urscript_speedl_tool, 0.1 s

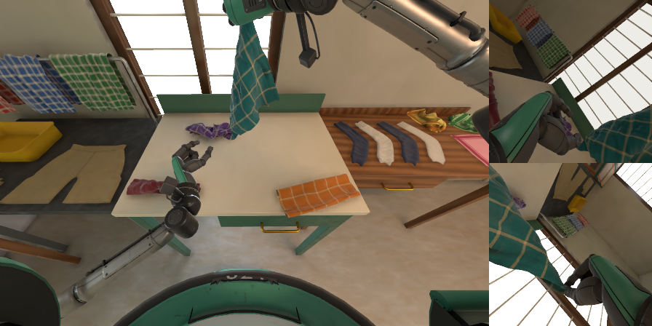R -6 50 494, -9 1 100, -96 28 -9, 0, tips 11 41 124, 19 50 125, 6 45 63, -10 43 56, -22 41 51. L -125 342 347, 51 0 86, 86 -1 -51, 21, tips 15 -22 124, 15 -72 125, 6 -44 74, -10 -40 66, -22 -39 59. Base. Head 0 48. Camera 1394, 0 77 64, 100 0 0

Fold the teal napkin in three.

speedl(in_tool([0.009, -0.009, 0.020, 0.40, 0.15, -0.27]), a=5) # right
rq_move(255) # right
set_thumb([0.000, 0.000, 0.000]) # right
set_index([0.000, 0.000, 0.000]) # right
set_middle([0.000, 0.000, 0.000]) # right
set_ring([0.000, 0.000, 0.000]) # right
set_little([0.000, 0.000, 0.000]) # right
speedl(in_tool([0.000, 0.000, 0.000, 0.00, 0.00, 0.00]), a=5) # left
rq_move(199) # left
set_thumb([0.000, 0.000, 0.000]) # left
set_index([0.000, 0.000, 0.000]) # left
set_middle([0.000, 0.000, 0.000]) # left
set_ring([0.000, 0.000, 0.000]) # left
set_little([0.000, 0.000, 0.000]) # left
set_base([0.000, 0.000, 0.00])
set_head([0.00, 0.00])
